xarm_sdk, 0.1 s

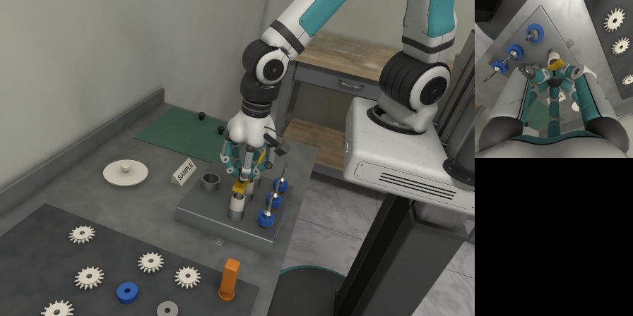R 375 234 184, 0 -1 -100, 100 -8 0, 18, tips 0 -16 145, 17 -5 145, 11 15 146, -9 14 145, -15 -4 145. Base. Camera 274 879 638, 15 -82 -54, -95 -27 15
arm.set_servo_cartesian([374.9, 233.8, 184.1, 179.9, 0.3, 85.6])
arm.set_gripper_position(99)
arm.move_thumb(0.0, -16.4, 144.7)
arm.move_index(16.9, -5.3, 145.5)
arm.move_middle(10.6, 14.7, 145.5)
arm.move_ring(-9.4, 14.2, 145.2)
arm.move_little(-15.4, -4.5, 145.1)
base.move(0.0, 0.0, 0.0)

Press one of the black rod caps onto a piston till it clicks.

arm.set_servo_cartesian([375.7, 233.9, 179.3, 179.9, 0.3, 85.6])
arm.set_gripper_position(186)
arm.move_thumb(0.0, 16.6, 117.6)
arm.move_index(-28.2, 10.8, 96.5)
arm.move_middle(-16.7, -25.2, 95.5)
arm.move_ring(17.6, -24.0, 97.5)
arm.move_little(27.5, 8.5, 97.9)
base.move(0.1, 0.0, 0.0)
